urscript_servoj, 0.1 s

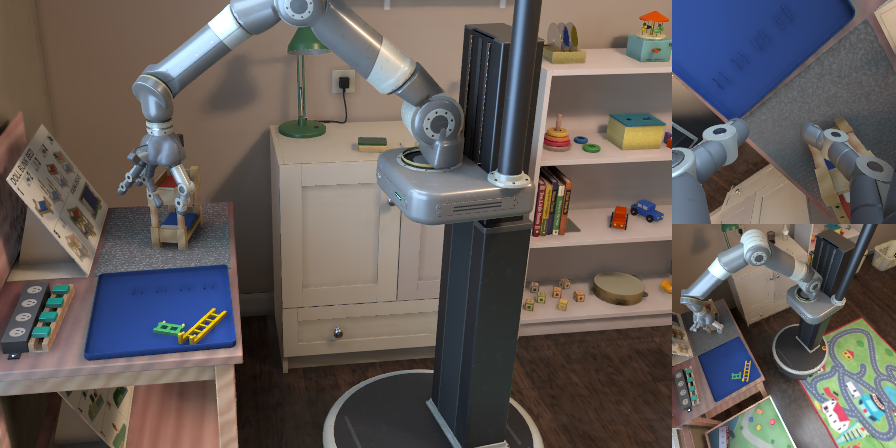R joints 8 42 -16 87 -3 61 6, 643 -201 189, 0 -1 -100, 64 -77 0, 50, tips 0 -47 176, 30 122 160, 0 27 178, -30 125 157. Torso joints 772. Base. Camera 736 1561 933, -25 -87 -42, -96 28 1
servoj([0.1332, 0.7386, -0.2812, 1.5262, -0.0555, 1.0638, 0.1045])
rq_move(171)
set_thumb([0.000, -0.047, 0.176])
set_index([0.030, 0.122, 0.160])
set_middle([0.000, 0.027, 0.178])
set_ring([-0.030, 0.125, 0.157])
set_torso([0.772])
set_base([0.000, 0.000, 0.0000])

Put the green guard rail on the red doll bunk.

servoj([0.0352, 0.7519, -0.3513, 1.5438, 0.0154, 1.0547, 0.4058])
rq_move(195)
set_thumb([0.000, -0.035, 0.176])
set_index([0.030, 0.124, 0.157])
set_middle([0.000, 0.022, 0.178])
set_ring([-0.030, 0.124, 0.157])
set_base([0.000, 0.000, -0.0002])
